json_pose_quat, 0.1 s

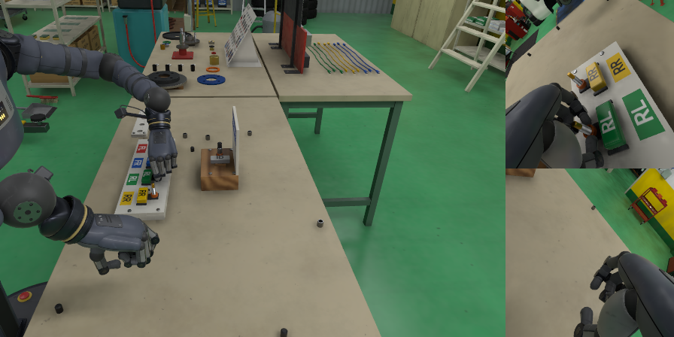R 399 -419 124, 6 1 -100, 96 26 6, 15, tips 17 26 106, 17 68 108, 7 44 74, -10 40 66, -21 39 59. L 453 3 26, -1 -6 -100, 2 100 -6, 7, tips 17 -30 106, 18 -60 108, 7 -44 67, -10 -41 60, -21 -41 54. Base. Camera 475 -926 621, 22 82 -52, 97 -24 3
{"right": {"position": [0.399, -0.419, 0.124], "rotation": [0.021, 0.609, 0.792, 0.023], "gripper": 0.015, "thumb": [0.017, 0.026, 0.106], "index": [0.017, 0.068, 0.108], "middle": [0.007, 0.044, 0.074], "ring": [-0.010, 0.040, 0.066], "little": [-0.021, 0.039, 0.059]}, "left": {"position": [0.453, 0.003, 0.026], "rotation": [0.004, -0.009, -1.000, 0.028], "gripper": 0.007, "thumb": [0.017, -0.030, 0.106], "index": [0.018, -0.060, 0.108], "middle": [0.007, -0.044, 0.067], "ring": [-0.010, -0.041, 0.060], "little": [-0.021, -0.041, 0.054]}, "base": [0.000, 0.000, 0.000]}

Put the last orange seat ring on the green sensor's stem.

{"right": {"gripper": 0.014, "thumb": [0.017, 0.025, 0.107], "index": [0.018, 0.067, 0.108], "middle": [0.007, 0.043, 0.073]}, "left": {"position": [0.454, 0.003, 0.031], "rotation": [0.004, -0.004, -1.000, 0.028], "gripper": 0.013, "thumb": [0.017, -0.025, 0.107], "index": [0.018, -0.064, 0.107], "ring": [-0.010, -0.042, 0.059]}}
